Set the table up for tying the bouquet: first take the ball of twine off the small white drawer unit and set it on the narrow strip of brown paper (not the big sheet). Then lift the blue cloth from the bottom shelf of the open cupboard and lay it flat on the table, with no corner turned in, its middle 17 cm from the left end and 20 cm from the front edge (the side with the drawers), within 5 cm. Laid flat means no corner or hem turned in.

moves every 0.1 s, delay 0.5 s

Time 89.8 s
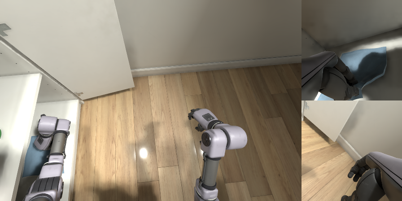C569 R556667282500600500463500593040t515519624i523574625m505574625r487574622l466575609e551652189 L351715264494600498570506571001t514464625i521448626m505449627r489453622l472452610e409643215

R502497503 L535473505500512498500
R503496503 L539471506500512497500
R503495503 L541470507500512497500
R503494504 L541470510500511497500
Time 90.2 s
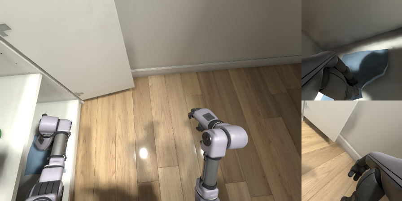C569 R556666282500600500463500593047t515516624i523578625m505578625r486578622l465579609e552652190 L356711265494600499574505567000t514464625i521448626m505449627r489453622l472452610e411645208

R502494504501499501500 L539474511500512498500
R503494505 L530481510500515499500
R504494504 L519489506500517500500
R503494504500500501500 L513493504501519500500
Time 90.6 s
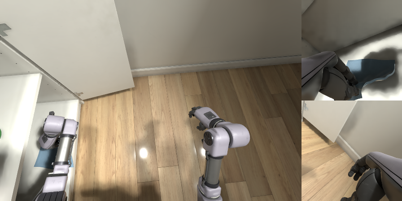C569 R557665283499600500463500593048t515515624i523578625m505578625r486578622l465579609e555652192 L371699267497600500584502554000t515464625i521448626m505449627r489453622l472452610e416647201

R502494504 L510493504501520500500
R502493505500500501500 L511494504501520500500
R504491506501500501500 L512493505501520501500
R505491506 L513494505501519501500
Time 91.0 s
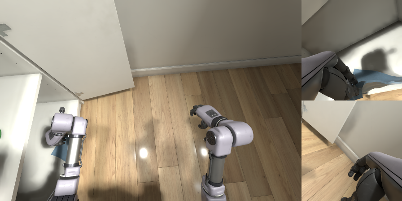C569 R558662285499600501462499593048t515515624i523578625m505578625r486578622l465579609e560653194 L385690271499600500593501536000t515464625i521448626m505450627r489453622l472452610e425650199

R505491506500499501500 L514493505501519501500
R504491506500499501500 L515492506501519500500
R505491507501500501500 L516491507501519500500
R505490507501500502500 L517491508501519501500
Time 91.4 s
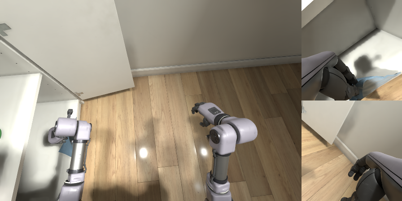C569 R559659287497600501462498593048t515515624i523578625m505578625r486578622l465579609e566653197 L390687272499600501600501508000t516464625i521448626m505450627r489453622l472452610e429651193

R505489507 L517490508501520501500
R506489507 L519491508500520500500i498523489
R505490507500500501500 L518490508500520500500
R504490507501499502500 L517490508501519500500
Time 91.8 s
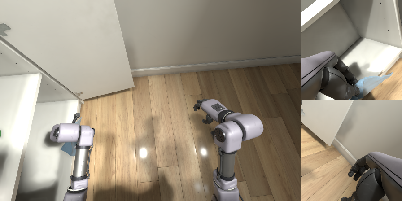C569 R561655290496600502461497592048t515515624i523578625m505578625r486578622l465579609e574652201 L396683275498600503598502480000t516464625i521448626m505450627r489453622l472452610e433651188

R504490507 L517490507501519500500
R505491506 L518491507501520500500
R505491506500500501500 L518490507501520501500
R504492507500500502500 L517490508501519501500
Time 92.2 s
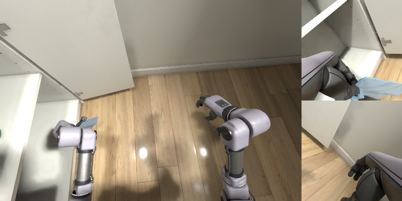C569 R563651293495600502461496592048t515515624i523578625m505578625r486578622l465579609e583650205 L404680278498600503588503453000t517463625i521448626m505450627r489453622l472452610e439652186

R504492506 L518491508501520500500
R504492506501500501500 L518490508501520500500
R503492505 L517490507501520500500
R502493504 L517490508501520500500
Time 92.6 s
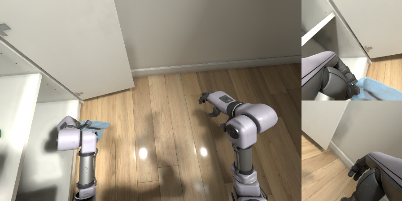C569 R565647295493600503460495592048t515515624i523578625m505578625r486578622l465579609e592646208 L411675281498600505571505430000t517463625i521448626m505451627r489453622l472452610e442652184

R503494504500499501500 L517490508500519500500
R503494505 L518490508500519500500
R504494505500500501500 L519490508501520500500
R503495504501500501500 L518490508501520500500
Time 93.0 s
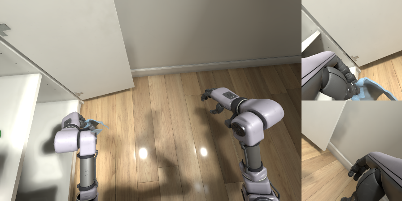C569 R567644298491600504461493592048t515515624i523578625m505578625r486578622l465579609e599643210 L419671285499600507549507413000t518463625i521447626m505451626r489453622l472452610e444652185

R502496503 L516490507501519501500
R501496502 L516491507500519501500
R502496503500500501500 L516491507500518500500
R502496503 L514492507500515500500
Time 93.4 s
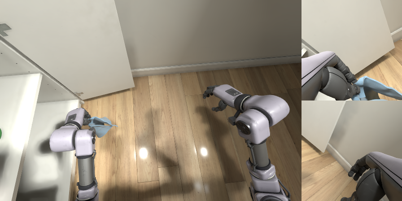C569 R568641300490599503460493591048t515515624i523578625m505578625r486578622l465579609e604640212 L426667288500600507523507403000t518463625i521447626m505452626r489453622l472452610e444652188

R502497503 L512494505500513500500
R501497502 L509495504500510500500
R501498501 L506496502500507500500
L503498501500504499500
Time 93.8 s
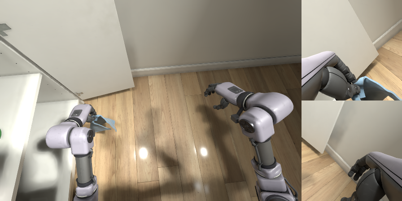C569 R569639301489599504460492591048t515515624i523578625m505578625r486578622l465579609e608637213 L433663291500600508495508400000t519463625i521447626m505452626r489453622l472452610e443653193

hold
R500500500
hold
hold
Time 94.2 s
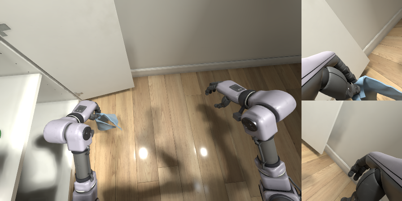C569 R570638302489599504460492591048t515515624i523578625m505578625r486578622l465579609e610636214 L438661293501600508478508403000t519463625i521447626m505452626r489453622l472452610e443653197

hold
hold
hold
hold
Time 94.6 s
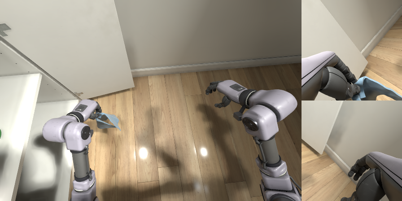C569 R570638302489599504460492591048t515515624i523578625m505578625r486578622l465579609e610636214 L438660293502600508475509403000t519463625i521447626m505452626r489453622l472452610e442653197

hold
hold
hold
hold
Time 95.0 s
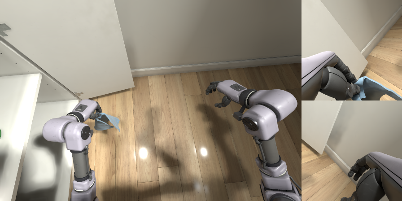C569 R570638302489599504460492591048t515515624i523578625m505578625r486578622l465579609e610636214 L438661293502600508476509403000t519463625i521447626m505452626r489453622l472452610e442653197

hold
hold
hold
hold
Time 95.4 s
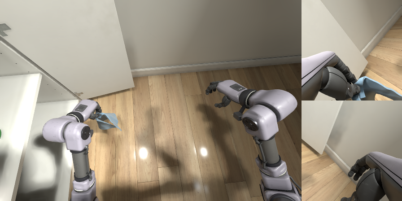C569 R570638302489599504460492591048t515515624i523578625m505578625r486578622l465579609e610636214 L438661293502600508476509403000t519463625i521447626m505452626r489453622l472452610e442653197

hold
hold
hold
hold
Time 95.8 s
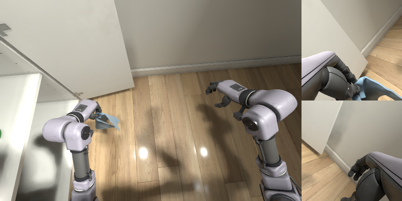C569 R570638302489599504460492591048t515515624i523578625m505578625r486578622l465579609e610636214 L438661293502600508476509403000t519463625i521447626m505452626r489453622l472452610e442653197

hold
hold
hold
hold
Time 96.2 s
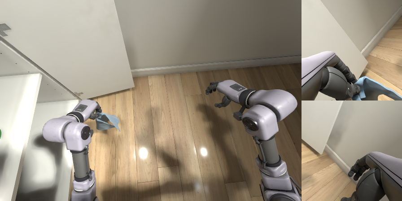C569 R570638302489599504460492591048t515515624i523578625m505578625r486578622l465579609e610636214 L438661293502600508476509403000t519463625i521447626m505452626r489453622l472452610e442653197

hold
hold
hold
R500499500 L500499500
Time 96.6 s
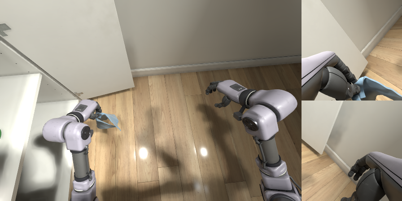C569 R570638302489599504460492591048t515515624i523578625m505578625r486578622l465579609e610636214 L438661293502600508476509403000t519463625i521447626m505452626r489453622l472452610e442653197

R500496500e502496499 L500496500e501497500
R500493500e501492499 L500492500e501493500
R500490500e500489499 L500489501e501489500
R500487500e500486499 L500487501e501486500
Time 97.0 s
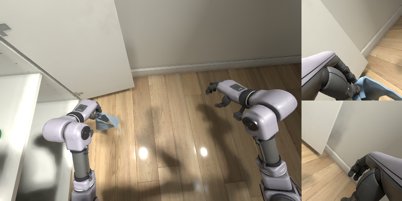C569 R570638302489599504460492591048t515515624i523578625m505578625r486578622l465579609e610636214 L438661293502600508476509403000t519463625i521447626m505452626r489453622l472452610e442653197

R499483500e500482499 L500483500e501483499
R500480500e500480499 L500480500e500480499
R500477500e501477500 L500477500e500478500
R500474500e503475501 L500474500e500478502
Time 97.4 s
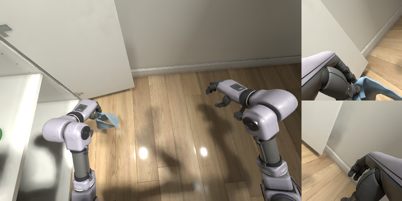C569 R570637302489599504460492591048t515515624i523578625m505578625r486578622l465579609e610635214 L438660293502600508476509403000t519463625i521447626m505452626r489453622l472452610e442652197

R500473500e504475502 L500473500e500478503
R500474501e503476502 L500475500e500479502
R500478501e501478500 L500478500e500479500
R500480500e499479499 L500479500e500479499
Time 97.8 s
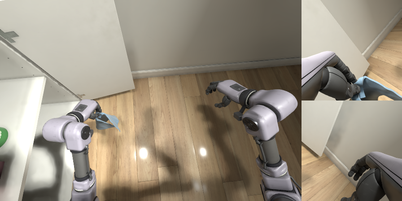C569 R570637302489599504460492591048t515515624i523578625m505578625r486578622l465579609e610634214 L438660293502600508476509403000t519463625i521447626m505452626r489453622l472452610e442652197

R499478500e500478499 L499478500e500478500
R499477500e501477500 L499477500e500478500
R500478500e500478499 L500478500e500478499
R500479500e500478499 L500478500e501478499
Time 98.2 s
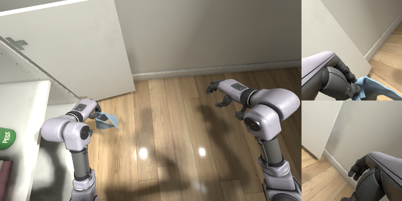C569 R570636302489599504460491591048t515515624i523578625m505578625r486578622l465579609e611633215 L438659293502600508476509403000t519463625i521447626m505452626r489453622l472452610e442652198

R500478500e501478500 L500478500e501478500
R500478500e500478500 L500478500e501478500
R500478500e501478500 L500478500e501478500
R500479500e500479499 L500479500e500479499
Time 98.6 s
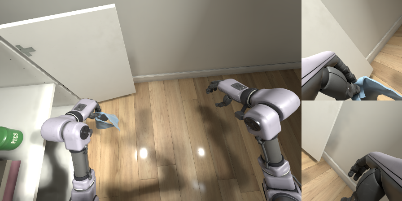C569 R570636302488599504460491591048t515515624i523578625m505578625r486578622l465579609e611633215 L438659293502600508476509403000t519463625i521447626m505452626r489453622l472452610e441652198

R500479500e500479499 L500479500e500479499
R500478500e501478500 L500478500e500478500
R500478500e501478500 L500478500e501479500
R500479501e500479500 L500479500e501479500
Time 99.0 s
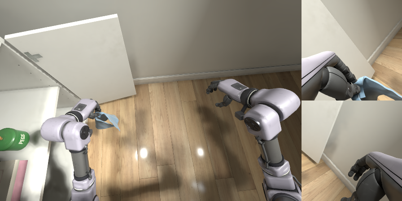C569 R570636302489599504460492591048t515515624i523578625m505578625r486578622l465579609e611633215 L438659293502600508476509403000t519463625i521447626m505452626r489453622l472452610e442652198

R500479501e500479499 L500479500e500479499
R500480500e499479499 L500480500e500479499
R499478499e501478499 L500478500e500478500
R499478500e500478499 L500478500e500479500
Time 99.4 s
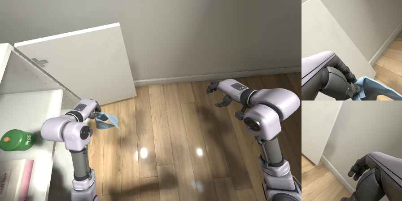C569 R570636302489599504460492591048t515515624i523578625m505578625r486578622l465579609e612633215 L438659293502600508476509403000t519463625i521447626m505452626r489453622l472452610e442652198

R500478500e500478499 L500478500e500478499
R500479501e500478499 L500478500e500478499
R500478500e501478500 L500478500e500478500
R500477500e501478500 L500477500e500479501
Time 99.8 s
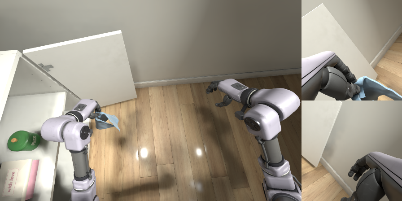C569 R570636302489599504460492591048t515515624i523578625m505578625r486578622l465579609e611633215 L438659293502600508476509403000t519463625i521447626m505452626r489453622l472452610e442652198

R500478500e500478499 L500479500e500478500
R500478500e500478499 L500478500e500478500
R500478500e500478499 L500478500e500478500
R500478500e500478499 L500478500e500478500
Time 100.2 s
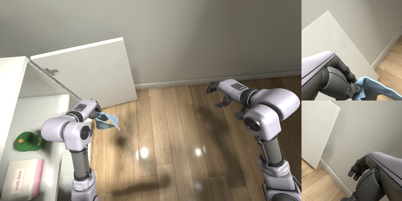C569 R570636302489599504460492591048t515515624i523578625m505578625r486578622l465579609e611633215 L438659293502600508476509403000t519463625i521447626m505452626r489453622l472452610e442652198

R500479501e500478499 L500478500e500478499
R500479500e500479499 L500479500e500478499
R499478500e500478500 L500478500e500478500
R499477500e500478500 L500478500e500478500
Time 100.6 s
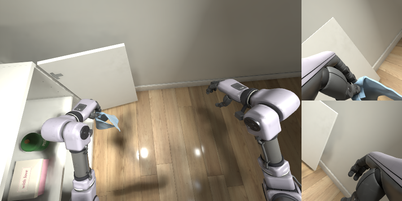C569 R570636302489599504460492591048t515515624i523578625m505578625r486578622l465579609e611633215 L438659293502600508476509403000t519463625i521447626m505452626r489453622l472452610e442652198

R500478500e501478500 L500478500e500479500
R500479500e501478499 L500478500e500479500
R500480500e500479499 L500479500e500478499
R500483500e498481497 L499482500e501478498
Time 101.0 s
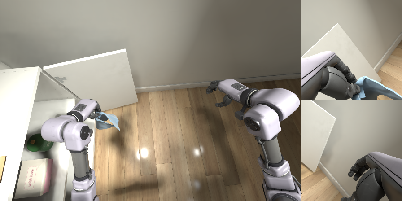C569 R570636302489599504460492591048t515515624i523578625m505578625r486578622l465579609e611633215 L438659293502600508476509403000t519463625i521447626m505452626r489453622l472452610e442652198

R500486500e497483497 L499486500e501480496
R500489500e498488498 L500489500e501486498
R500492500e500492499 L500493500e501492499
L500496500
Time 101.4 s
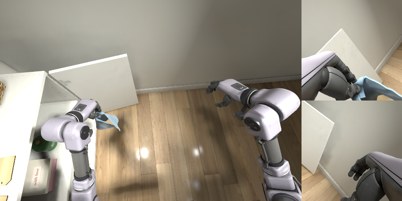C569 R570636302489599504460492591048t515515624i523578625m505578625r486578622l465579609e611634215 L439659293502600508476509403000t519463625i521447626m505452626r489453622l472452610e442652198

hold
hold
hold
R500499500
